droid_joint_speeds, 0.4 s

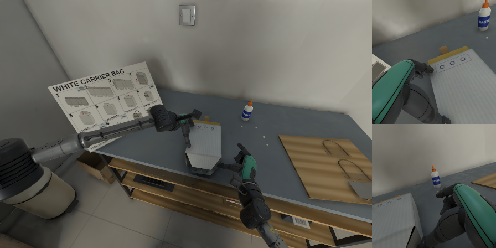R joints -15 21 -18 122 -59 -36 126, 480 -176 56, 78 37 -50, 57 -74 36, 72, tips 14 -13 123, 15 105 124, 6 43 74, -10 40 67, -22 39 60. L joints 74 32 -81 96 41 -53 72, 569 -20 84, 0 -34 -94, -99 12 -4, 96, tips 15 11 122, 21 -106 124, 4 -106 126, -12 -107 121, -28 -104 102. Torso joints 221. Base. Head 0 34. Camera 153 0 526, 74 0 -68, 0 -100 0

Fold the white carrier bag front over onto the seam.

[0.18, -0.04, -0.05, -0.11, 0.09, -0.03, -0.09, 0.25, 0.000, 0.000, 0.000, 0.000, 0.000, 0.000, 0.000, 0.000, 0.000, 0.000, 0.000, 0.000, 0.000, 0.000, 0.000, 0.00, 0.00, 0.00, 0.01, 0.00, -0.01, 0.00, 0.00, 0.000, 0.000, 0.000, 0.000, 0.000, 0.000, 0.002, -0.002, -0.003, 0.000, 0.000, 0.000, 0.000, 0.000, 0.000, -0.002, 0.000, 0.000, 0.000, 0.00, 0.00]
